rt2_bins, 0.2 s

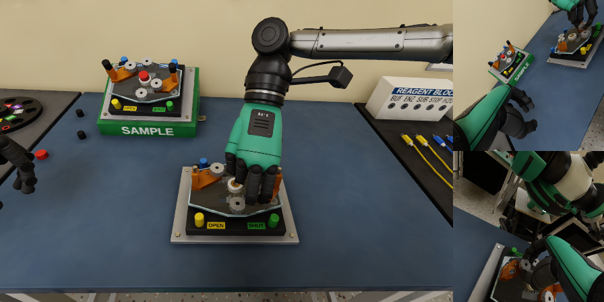R 379 -151 80, -3 1 -100, -89 45 4, 18, tips 14 30 124, 24 64 125, 6 63 125, -10 41 58, -21 41 53. L 428 205 109, 0 0 -100, -77 64 0, 21, tips 15 -28 125, 24 -65 126, 6 -64 126, -10 -40 66, -22 -39 60. Base. Head -16 32. Camera 176 -24 378, 69 -23 -69, -26 -96 6

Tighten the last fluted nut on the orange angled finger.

0 128 128 128 129 128 131 243 125 118 131 128 133 129 128 133 130 128 127 129 128 127 128 128 128 128 128 128 128 198 128 128 128 128 128 128 128 128 128 128 128 128 128 128 128 128 128 128 128 128
